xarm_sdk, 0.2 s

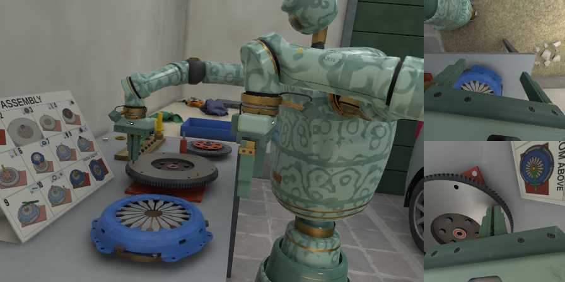R 584 -105 88, 0 0 -100, 89 -46 0, 4. L 378 363 189, 0 0 -100, 51 86 0, 110. Base. Camera 589 902 386, -23 -95 -23, -97 22 9
right.set_servo_cartesian([583.8, -105.5, 87.8, 179.8, -0.1, 62.7])
right.set_gripper_position(28)
left.set_servo_cartesian([378.2, 363.0, 189.2, 179.9, -0.1, 149.1])
left.set_gripper_position(850)
base.move(0.0, 0.0, 0.0)

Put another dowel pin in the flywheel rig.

right.set_servo_cartesian([584.3, -105.4, 87.5, 180.3, -0.1, 62.7])
right.set_gripper_position(144)
left.set_servo_cartesian([378.7, 363.0, 189.2, 180.0, 0.1, 149.1])
